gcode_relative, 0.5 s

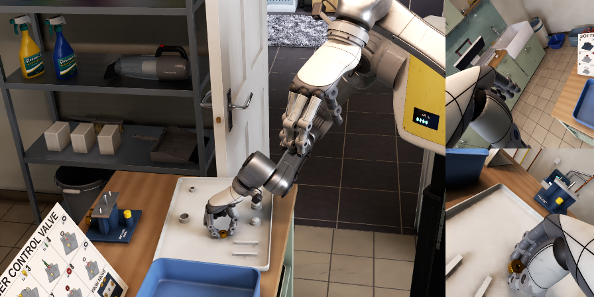R 409 -486 23, 0 0 -100, 68 -74 0, 18, tips 15 31 134, 26 65 135, 7 66 135, -11 44 63. L 653 6 626, 0 0 -100, -100 0 0, 104, tips 9 10 133, 25 -112 135, 7 -113 135, -11 -113 131. Base. Camera 1355 527 1096, -60 -63 -50, -70 71 -5

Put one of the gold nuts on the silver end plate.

T1 G91 G1 X13.7 Y-16.3 Z50.5 A0.0 B0.0 C-1.0 S3.1
T1 M100 (thumb) 0.0 3.0 -0.2
T1 M100 (index) 0.1 -1.5 -0.8
T1 M100 (ring) 0.0 2.3 -1.6
T2 G91 G1 X-0.4 Y0.1 Z0.2
